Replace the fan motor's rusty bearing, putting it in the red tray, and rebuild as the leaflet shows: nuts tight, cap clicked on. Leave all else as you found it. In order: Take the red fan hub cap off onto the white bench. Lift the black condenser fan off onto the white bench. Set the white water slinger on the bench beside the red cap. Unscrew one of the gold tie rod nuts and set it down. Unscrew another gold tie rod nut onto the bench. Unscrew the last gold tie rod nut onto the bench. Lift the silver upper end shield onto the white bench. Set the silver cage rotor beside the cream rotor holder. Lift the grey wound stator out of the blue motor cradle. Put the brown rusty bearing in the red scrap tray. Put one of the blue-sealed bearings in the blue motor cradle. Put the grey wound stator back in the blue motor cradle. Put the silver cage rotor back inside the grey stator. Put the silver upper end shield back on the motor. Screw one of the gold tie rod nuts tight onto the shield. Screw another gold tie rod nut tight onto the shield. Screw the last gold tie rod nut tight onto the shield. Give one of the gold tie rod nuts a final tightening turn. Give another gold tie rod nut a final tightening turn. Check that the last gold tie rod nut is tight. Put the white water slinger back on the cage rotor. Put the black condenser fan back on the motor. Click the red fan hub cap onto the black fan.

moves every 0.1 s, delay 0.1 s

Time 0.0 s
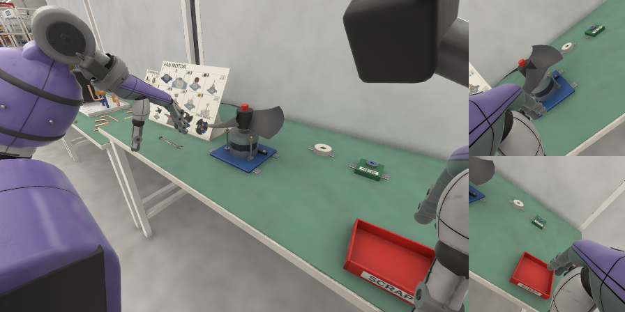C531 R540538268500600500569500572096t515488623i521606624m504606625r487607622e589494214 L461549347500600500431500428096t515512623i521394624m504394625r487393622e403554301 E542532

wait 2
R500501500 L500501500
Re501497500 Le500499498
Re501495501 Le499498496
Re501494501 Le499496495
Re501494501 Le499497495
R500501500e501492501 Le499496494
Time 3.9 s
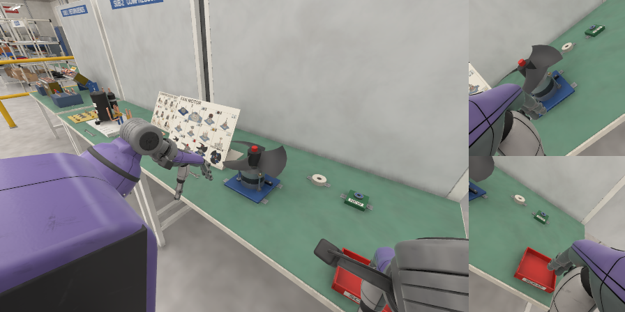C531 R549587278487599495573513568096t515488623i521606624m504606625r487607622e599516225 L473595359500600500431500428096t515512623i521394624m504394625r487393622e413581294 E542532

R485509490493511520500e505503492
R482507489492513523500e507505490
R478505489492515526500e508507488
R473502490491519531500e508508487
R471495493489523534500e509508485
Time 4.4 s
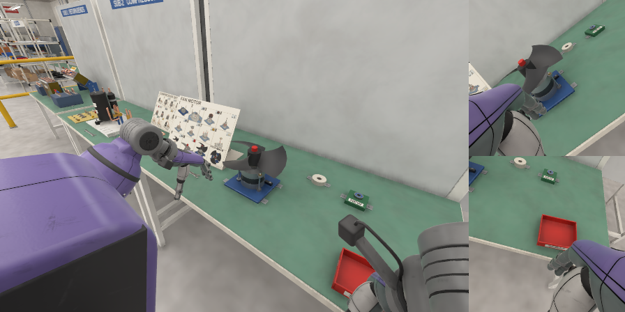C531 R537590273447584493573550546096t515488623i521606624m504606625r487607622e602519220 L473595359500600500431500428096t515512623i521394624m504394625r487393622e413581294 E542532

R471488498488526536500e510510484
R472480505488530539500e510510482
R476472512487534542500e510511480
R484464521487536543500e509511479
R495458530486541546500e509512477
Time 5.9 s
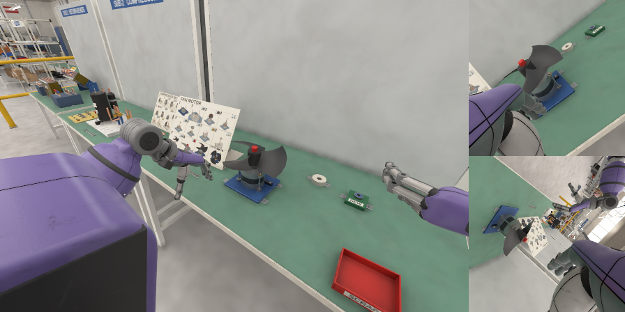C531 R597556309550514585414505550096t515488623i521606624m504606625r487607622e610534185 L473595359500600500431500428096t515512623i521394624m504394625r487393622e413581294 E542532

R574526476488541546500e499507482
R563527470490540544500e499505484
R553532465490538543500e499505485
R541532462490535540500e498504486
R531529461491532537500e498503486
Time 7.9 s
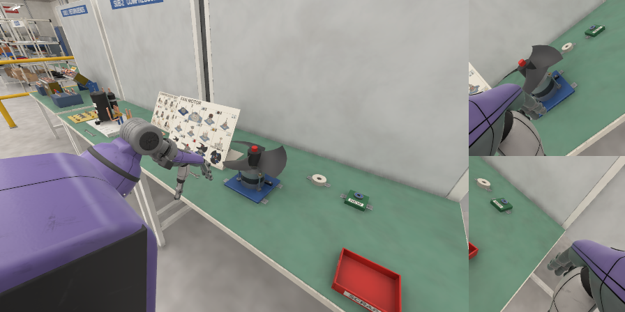C531 R631590264500600500552500586096t515488623i521606624m504606625r487607622e608538169 L473595359500600500431500428096t515512623i521394624m504394625r487393622e413581294 E542532

L507498499500501499500
L514496499500502499500
L521494499500503498500
L526492498501504497500e509499512
L532490497501505497500e512499515
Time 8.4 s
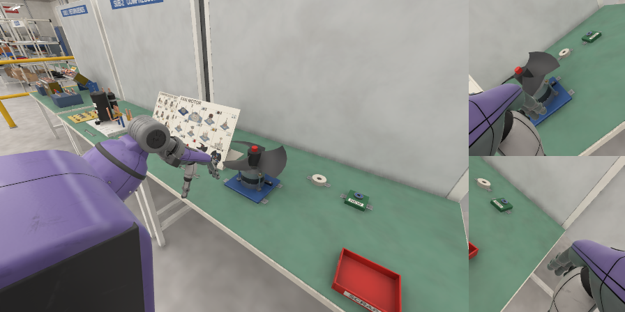C531 R631590264500600500552500586096t515488623i521606624m504606625r487607622e608538169 L481592358503600500428502431096t515512623i521394624m504394625r487393622e415580298 E542532

L537487495501505497500
L540484493501506496500
L541483491501507496500
L542482488502507497500
L541481486502506498500e515485522
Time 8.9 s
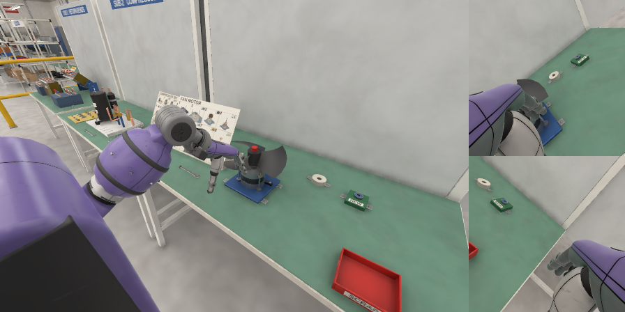C531 R631590264500600500552500586096t515488623i521606624m504606625r487607622e608538169 L504583353508600502420508440096t515512623i521394624m504394625r487393622e423576308 E542532

L539481484502506498500e514481522
L536481484502506499500e513478522
L532483483501505500500e512477521
L526484483501504500500e509474518
L521486483502502501500e506472516
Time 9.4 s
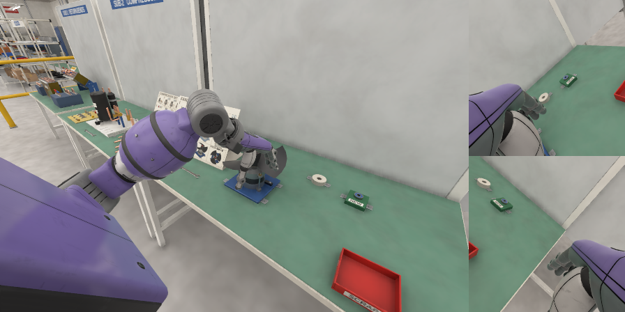C531 R631590264500600500552500586096t515488623i521606624m504606625r487607622e608538169 L520575345508600504416509447096t515512623i521394624m504394625r487393622e430564320 E542532

L516489485e504471513
L511491487501499502500e502471511
L506493489501498503500e500471508
L501495491500497503500e497471505
L497497494499495502500e494473503
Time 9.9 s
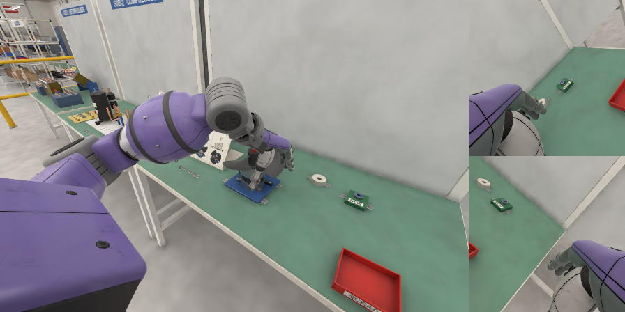C531 R631590264500600500552500586096t515488623i521606624m504606625r487607622e608538169 L524571338503600506417506444096t515512623i521394624m504394625r487393622e432550325 E542532

L494500496499494502500e492476501
L492500497499494501500e492479498
Re500502500 L490499498499493501500e491481497
L489502499498493501500e491483496
L489503500498493501500e491486496
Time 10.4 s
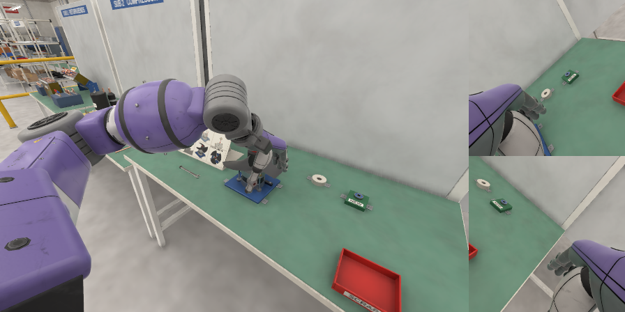C531 R631590264500600500552500586096t515488623i521606624m504606625r487607622e608539169 L520571337499600504424502435096t515512623i521394624m504394625r487393622e427539324 E542532

L490501500498493500500e490487495
L490503500498493500500e492491496
L491502500498494500500e493493496
L493502500498495500500e494496497
L494501500499496499500e495495496
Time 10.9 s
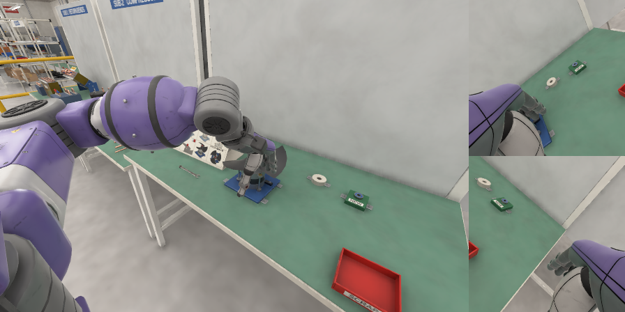C531 R631590264500600500552500586096t515488623i521606624m504606625r487607622e608539169 L515572337500600501432500426096t515512623i521394624m504394625r487393622e423534322 E542532

L495502500499497499500
L497500500499498500500
hold
hold
hold
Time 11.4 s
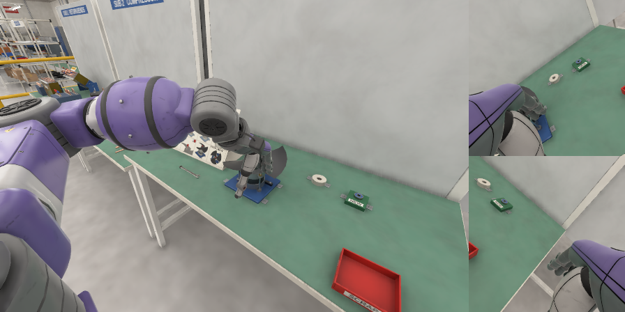C531 R631590264500600500552500586096t515488623i521606624m504606625r487607622e608539169 L514573337500600500434500425096t515512623i521394624m504394625r487393622e422534322 E542532

B501501500
B505505500
B509509500
B514514500
B519519500
L500501501 B524524499
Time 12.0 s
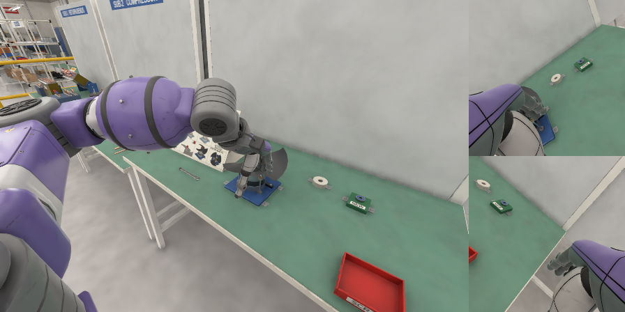C531 R631590265500600500552500586096t515488623i521606624m504606625r487607622e608539169 L514573337500600500434500425096t515512623i521394624m504394625r487393622e422534322 E542532

B527527499
B530531500
B533533500
B535535500
B537537499
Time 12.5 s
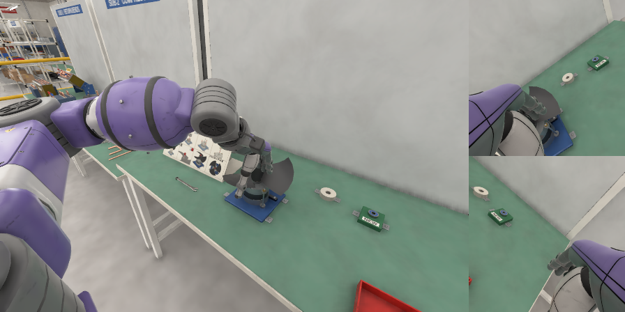C531 R631590264500600500552500586096t515488623i521606624m504606625r487607622e608539169 L514573337500600500434500425096t515512623i521394624m504394625r487393622e423534322 E542532

B538538499
B538539499
B538539500
B538538500
B536536500
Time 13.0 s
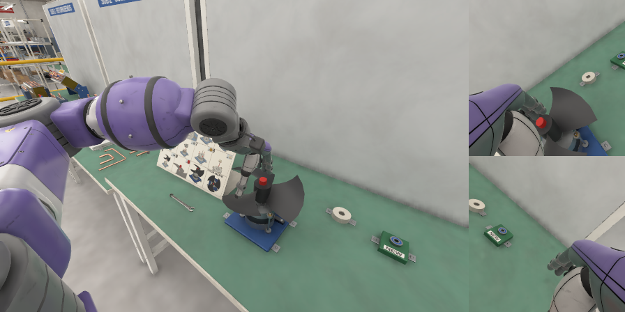C531 R631590264500600500552500586096t515488623i521606624m504606625r487607622e608539169 L514573337500600500434500425096t515512623i521394624m504394625r487393622e423534321 E542532

B534534499
B532532499
B530530500
B526526500
B521521500
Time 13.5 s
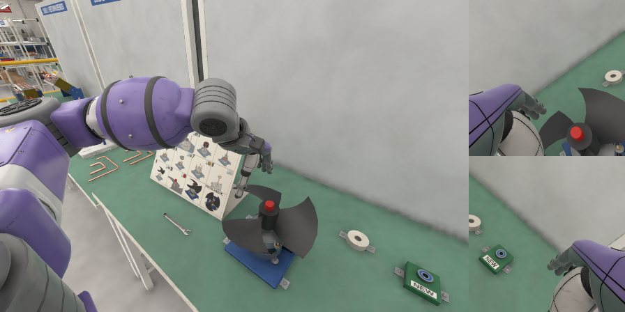C531 R631590264500600500552500586096t515488623i521606624m504606625r487607622e608539170 L514573337500600500434500425096t515512623i521394624m504394625r487393622e422534323 E542532

B517517499
B513513500
B508508500
hold
hold
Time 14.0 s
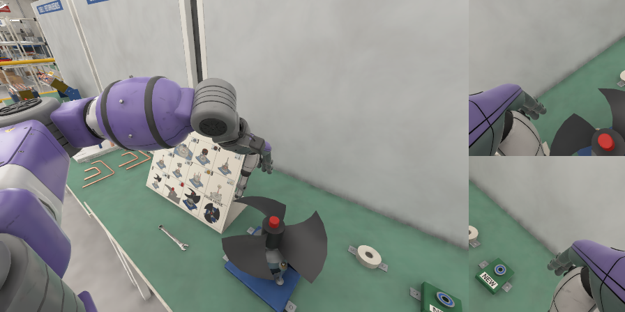C531 R631590264500600500552500586096t515488623i521606624m504606625r487607622e608539168 L514573337500600499434499425096t515512623i521394624m504394625r487393622e422534321 E542532

hold
E492505
E468520
E435541
E403560
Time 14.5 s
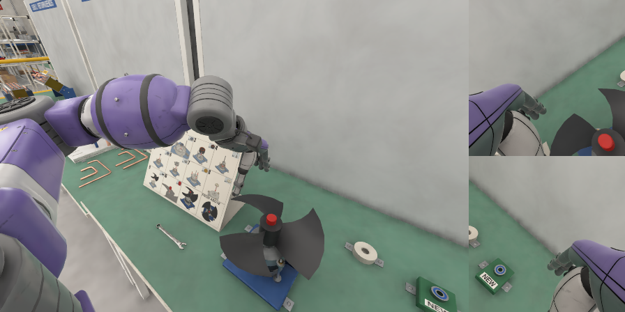C535 R627589278500600500543500590096t515488623i521606624m504606625r487607622e613537180 L502571339500600500442500419096t515512623i521394624m504394625r487393622e413532314 E536535

E385571
E386570
E408557
E443535
hold
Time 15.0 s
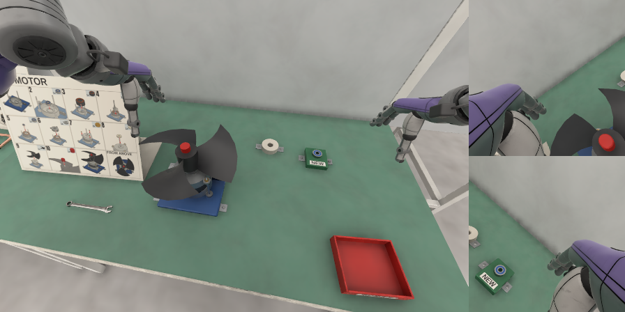C553 R585581337500600500494500600096t515488623i521606624m504606625r487607622e620529245 L447564330500600500488500401096t515512623i521394624m504394625r487393622e380524265 E508553

hold
hold
hold
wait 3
Lr500502501
Li501500500m501500500r500525500
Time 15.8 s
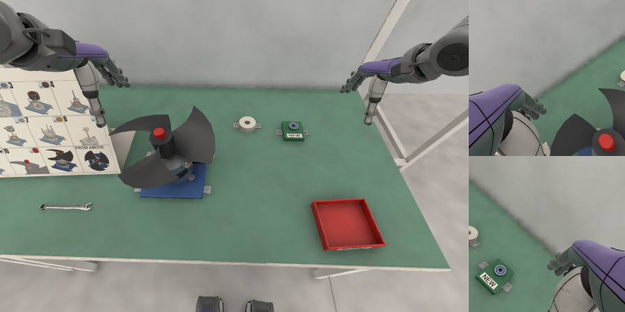C555 R578580342500600500488500599096t515488623i521606624m504606625r487607622e619529253 L441563327500600500494500400096t515512623i521394624m504394625r487394622e378524259 E504555

Li502500500m502500500r501555484
Li502500500r502558458
Lr502535447
Lr501509466
Lr501501486
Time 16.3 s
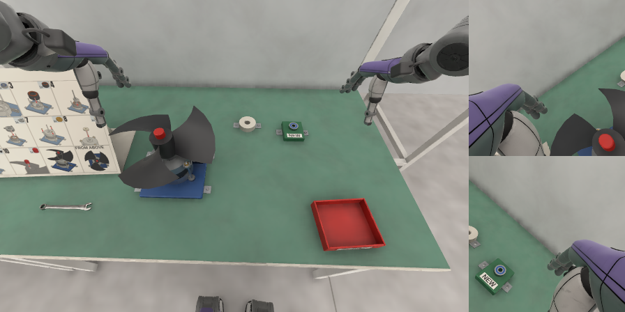C555 R578580342500600500488500599096t515488623i521606624m504606625r487607622e619529253 L441563327500600500494500400096t515512623i523394624m506394625r489459570e378524259 E504555

Lr501500496
L500500500500501500500t500497501i500506501m500503500
R499498500 L502501500500506500500t500491501i500512501m500509500r500500499
R498497499500499500500 L505503501500512500500t500488501i500514500m500512500
R498497499 L508505502500521500500t500488500i501512500m500512500
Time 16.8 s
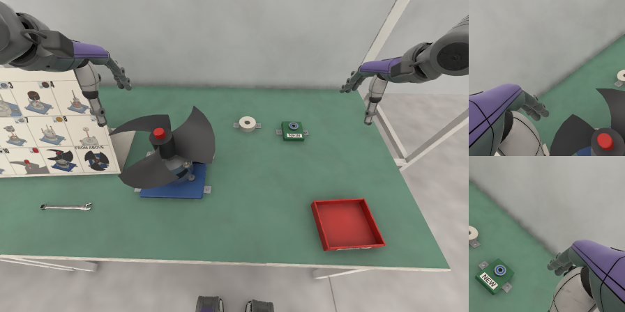C555 R577580342500600500487500599096t515488623i521606624m504606625r487607622e619528253 L442563327500600500486500401083t515503624i523407625m506403625r490459566e378524258 E504555

L510507502500528500500t500489500i501512500m500512500
L512508503500534500500t500487500i500513500m500512500
L514509503500538499500t500486500i500512500m500512500
L514509503500540499500t500488500i500506500m500512500
L514509503501540500500t500490500i500505500m500510500
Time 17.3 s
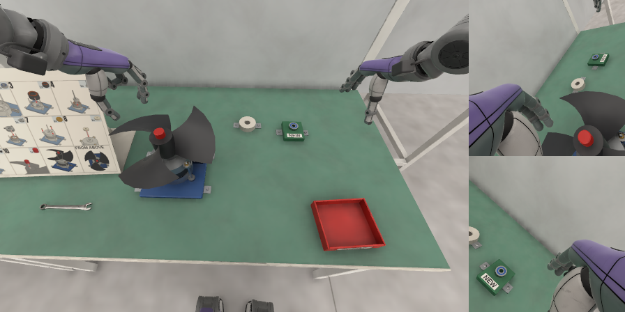C555 R577579342500600500487500599096t515488623i521606624m504606625r487607622e619528253 L448567328500600499432499427045t515484624i524425625m506422625r490460566e378525260 E504555

L515509503501541500500t500498500i500504500m500505500
L514509503500539500500t500497500i500503500m500503500e512503526
L512508503500535500500e513502526
L510506503500528500500t501490498i499504499m500505498r500500497
L508505501500521500500t500498500i500501500m500501500r500500499
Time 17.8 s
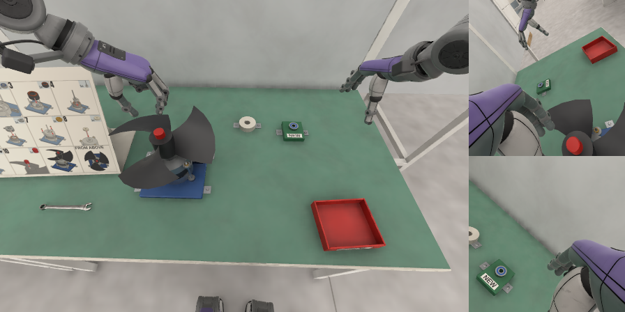C555 R577579342500600500487500599096t515488623i521606624m504606625r487607622e619528253 L455572330500600500401500484032t515476624i524430625m506429625r490459566e385527272 E504555

L505503501501513500500t500502500i500499500m500499500r500500501
L502501500500506500500
L500500500500502500500r500500501
hold
hold
hold
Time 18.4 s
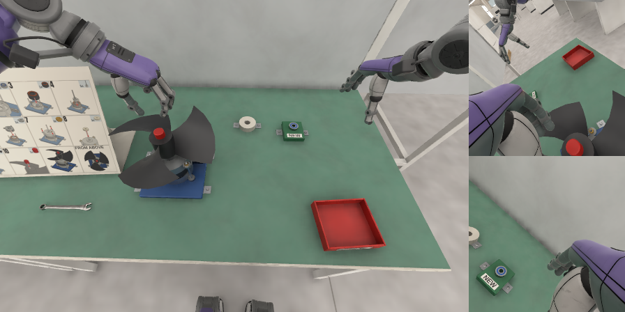C555 R577579342500600500487500599096t515488623i521606624m504606625r487607622e619528253 L456572330500600500400500496035t515478624i524429625m506429625r490460566e387528275 E504555

hold
R500500501 L500501500
hold
hold
R499500500 L499500500
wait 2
L501504497
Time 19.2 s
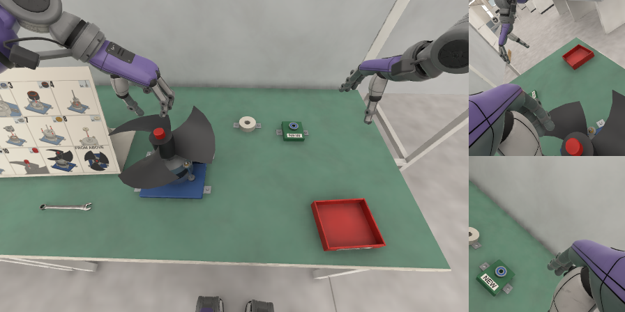C555 R577579342500600500487500599096t515488623i521606624m504606625r487607622e619528253 L456572330500600500400500496035t515478624i524429625m506429625r490460566e386528275 E504555

L502509493
L502515490
L502517490
L501517493
L501514496
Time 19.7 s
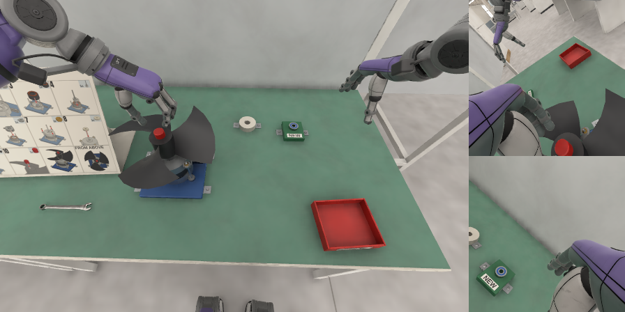C555 R577579342500600500487500599096t515488623i521606624m504606625r487607622e619528253 L457579326500600500400500496035t515478624i524429625m506429625r490460566e385530272 E504555

L500510499
hold
hold
hold
L500500500
L500502500
